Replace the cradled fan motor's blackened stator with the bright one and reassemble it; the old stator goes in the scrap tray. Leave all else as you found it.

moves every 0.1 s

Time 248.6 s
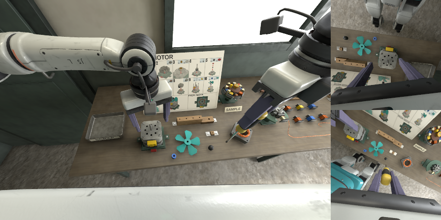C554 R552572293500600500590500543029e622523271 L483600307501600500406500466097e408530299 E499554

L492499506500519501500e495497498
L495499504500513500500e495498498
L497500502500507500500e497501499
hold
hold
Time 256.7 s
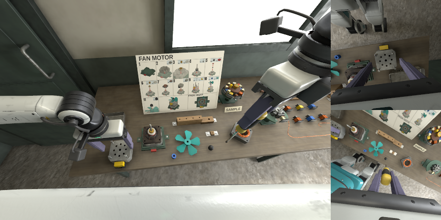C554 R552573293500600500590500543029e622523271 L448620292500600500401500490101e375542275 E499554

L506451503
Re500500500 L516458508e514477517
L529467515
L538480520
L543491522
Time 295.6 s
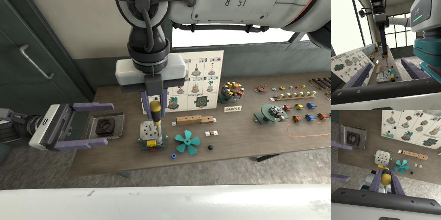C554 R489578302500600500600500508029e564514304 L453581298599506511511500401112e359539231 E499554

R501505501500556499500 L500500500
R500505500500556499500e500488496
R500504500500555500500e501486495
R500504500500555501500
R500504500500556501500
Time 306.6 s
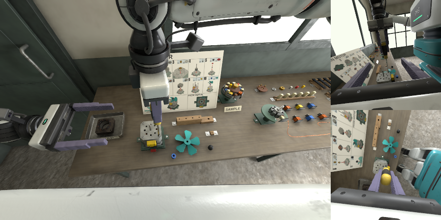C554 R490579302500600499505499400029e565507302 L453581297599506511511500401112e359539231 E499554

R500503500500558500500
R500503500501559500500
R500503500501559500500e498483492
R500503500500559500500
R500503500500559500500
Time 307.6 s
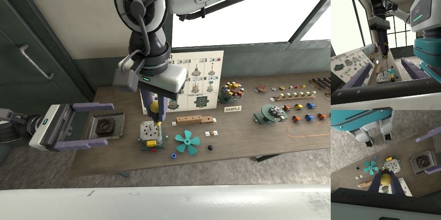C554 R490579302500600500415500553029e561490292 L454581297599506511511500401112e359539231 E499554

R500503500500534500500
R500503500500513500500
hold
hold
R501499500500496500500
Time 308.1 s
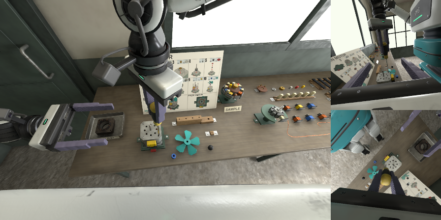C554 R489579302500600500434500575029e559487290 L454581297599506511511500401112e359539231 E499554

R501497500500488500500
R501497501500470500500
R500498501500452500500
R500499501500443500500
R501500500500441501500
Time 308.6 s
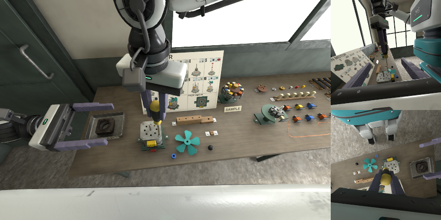C554 R490578302500600500402500518029e562493294 L453581297599506511511500401112e359539231 E499554

R500500500500442501500e506516509
R500500500500442500500
R500500501500441500500
R500500501500441501500
R500500501500442501500e502514506
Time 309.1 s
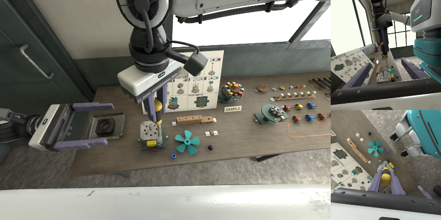C554 R490578302500600499441499419029e565503299 L454581297599506511511500401112e359539231 E499554

R500500500500442500500
R499500500500441500500
R499500500500441500500
R500500501500441500500
R500500500500441500500e500510504
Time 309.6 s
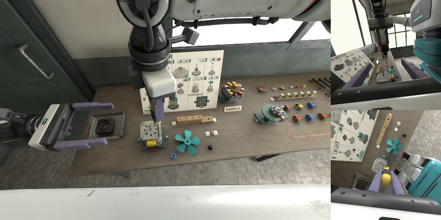C554 R490578302500600499537499407029e565511303 L453581297599506511511500401112e359539231 E499554

R499500500500442501500
R499500500500442501500
R500500500500441500500
R500500499501441500500
R499500499500441500500e498508502
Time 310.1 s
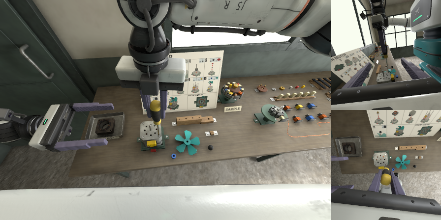C554 R489578302500600499600500493029e565517305 L453581297599506511511500401112e359539231 E499554

R499500499500443500500
R499503499500454500500
R500506500500471500500
R500504500500506500500
R500503500500540500500
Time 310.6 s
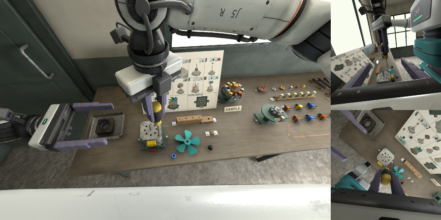C554 R489579302500600500580500559029e564520306 L453581297599506511511500401112e359539231 E499554

R501503500500555500500
R501503501500558500500e503491498
R501503501500559500500
R500503501500559500500
R500503501500558500500e502488496
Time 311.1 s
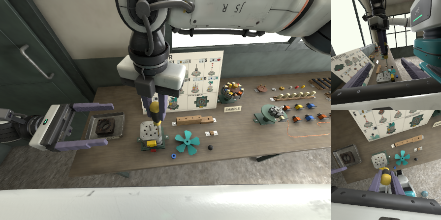C554 R489579302500600500591500459029e564516304 L453581297599506511511500401112e359539231 E499554

R501503500500559500500
R501503500500559500500
R501503500500558500500
R500503500500558500500
R500503500500559500500e501486495
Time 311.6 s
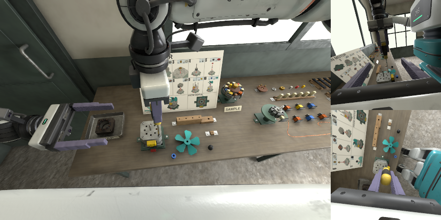C554 R490579302500600499506499400029e565509302 L453581297599506511511500401112e359539231 E499554

R500503500500559500500
R500503500501559500500
R500503499501558500500
R500503500500558500500e498483492
R500503500500559500500
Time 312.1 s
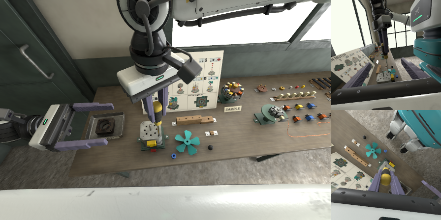C554 R490579302500600499414499449029e564501299 L453581297599506511511500401112e359539231 E499554

R500503500500559499500
R500503500500558499500
R500503500500559499500
R500503500500559499500
R500503500500554499500
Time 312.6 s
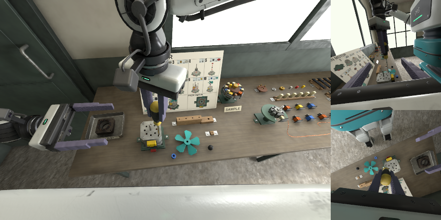C554 R490579302500600499410500544029e562492294 L453581297599506511511500401112e359539231 E499554

R500503500500534500500
R500503500500513500500
hold
hold
R501500500500496500500
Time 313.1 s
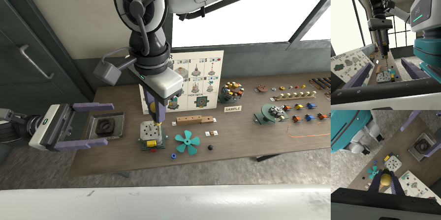C554 R489579302500600499434500575029e561489292 L454581297599506511511500401112e359539231 E499554

R501497500500488500500
R501496500500470500500
R501498500500452500500e505512508
R500500500500443501500
R500500501500441501500
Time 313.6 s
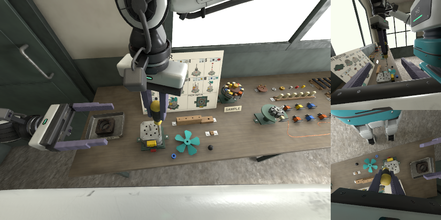C554 R490578302500600499404500529029e563495295 L453581297599506511511500401112e359539231 E499554

R500500501501441500500
R500500501501442500500
R500500501500442500500
R500500501500442500500e503514506
R500500500500441501500
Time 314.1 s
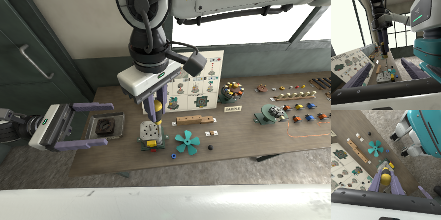C554 R490578302500600500441500419029e565504300 L453581297599506511511500401112e359539231 E499554

R500500500500441501500
R500500501500441500500
R499500500500442500500e498512505
R499500500500442500500
R500500500500441500500
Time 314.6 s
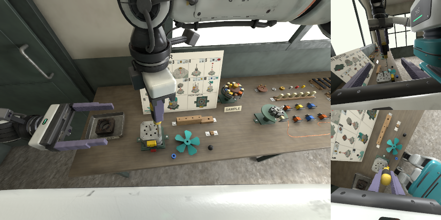C554 R490578302500600500547500412029e565512303 L453581297599506511511500401112e359539231 E499554

R499500500500441500500
R499500500500441500500e498509503
R499500500500441500500
R499500499500442500500
R500500499500442500500
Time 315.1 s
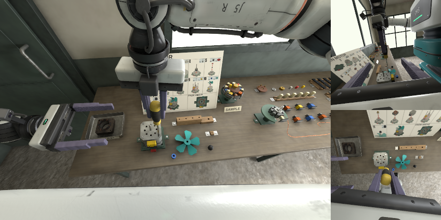C554 R489578302500600499600500493029e564518305 L453581297599506511511500401112e359539231 E499554

R500500499500443500500
R500503500500453501500
R500505500500471500500
R500504500500506500500e501497499
R500503500500540500500
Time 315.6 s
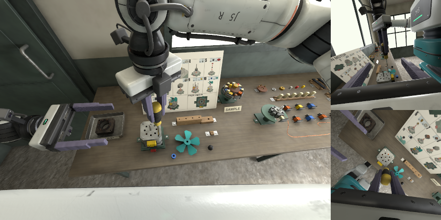C554 R489579302500600500580500559029e564521306 L453581297599506511511500401112e359539231 E499554

R500503500500555500500
R500503500500558500500
R501503501500559500500
R501503501500559500500
R501503501500558500500
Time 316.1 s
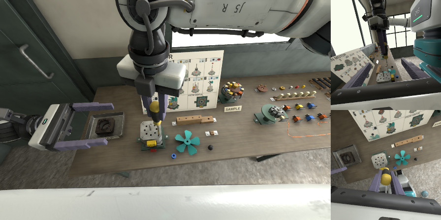C554 R489579302500600500591500458029e564516305 L453581297599506511511500401112e359539231 E499554

R500503500500558500500e503488497
R500503500500559500500
R500503500500559500500
R501503500500558500500
R501503500500558500500e502487495
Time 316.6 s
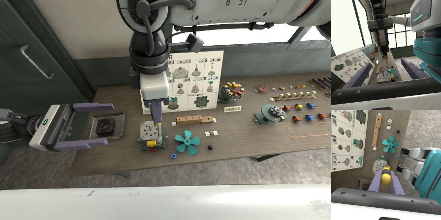C554 R490579302500600499506499400029e565511303 L453581297599506511511500401112e359539231 E499554

R500503500500559500500
R500503500500559500500
R500503500501558499500
R500503499501558499500e498484493
R500503500500559500500
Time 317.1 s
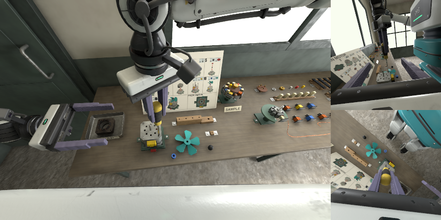C554 R490579302500600499420500440029e564503300 L453581297599506511511500401112e359539231 E499554

R500503500500559500500
R500503500500559499500e495482491
R499503500500558499500
R500503500500558499500
R500503500500555499500
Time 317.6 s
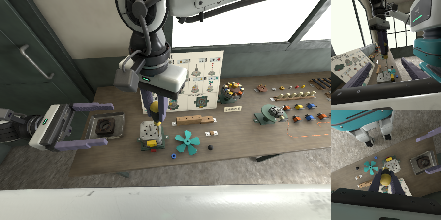C554 R490579302500600499415500553029e562494295 L453581297599506511511500401112e359539231 E499554

R500503500500535500500
hold
R500503500500503500500
hold
hold
